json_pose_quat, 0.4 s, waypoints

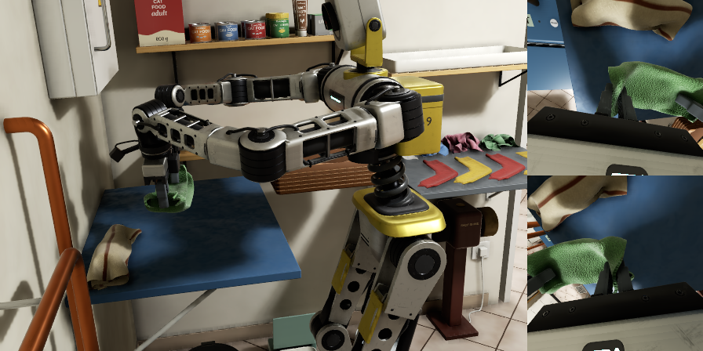R 509 -110 162, 4 19 -98, -17 -97 -19, 10. L 536 45 162, -3 -19 -98, -16 -97 20, 11. Base. Camera 483 1213 588, -14 -94 -31, -98 17 -5
{"right": {"position": [0.509, -0.110, 0.162], "rotation": [0.097, -0.991, 0.087, -0.009], "gripper": 0.010}, "left": {"position": [0.536, 0.045, 0.162], "rotation": [0.098, 0.992, -0.082, -0.008], "gripper": 0.011}, "base": [0.000, 0.000, 0.000]}

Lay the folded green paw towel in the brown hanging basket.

{"right": {"position": [0.509, -0.111, 0.162], "rotation": [0.096, -0.991, 0.088, -0.009], "gripper": 0.005}, "left": {"rotation": [0.096, 0.992, -0.083, -0.008], "gripper": 0.006}, "base": [-0.002, 0.000, -0.022]}
